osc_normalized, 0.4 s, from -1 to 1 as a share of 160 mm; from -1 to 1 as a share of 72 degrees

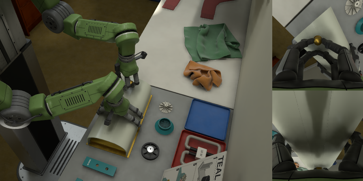R 364 30 825, 0 24 -97, -100 -1 0, 126, tips 18 -85 139, 18 84 139, -18 82 141, -18 -83 140. L 350 147 884, 0 0 -100, 79 -61 1, 14, tips 19 15 146, 18 -15 146, -18 -4 142, -18 5 142. Base. Camera 612 -515 1704, -20 60 -77, 94 34 2

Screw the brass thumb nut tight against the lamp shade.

[0.000, 0.000, 0.000, 0.000, 0.000, 0.000, -1.00, 0.000, 0.000, 0.000, 0.000, 0.000, 0.000, 0.000, 0.000, 0.000, 0.000, 0.000, 0.000, -0.029, 0.035, 0.000, 0.001, -0.002, -0.314, 0.99, 0.000, 0.000, 0.000, 0.000, 0.000, 0.000, 0.000, 0.000, 0.000, 0.000, 0.000, 0.000, 0.000, 0.000, 0.000]
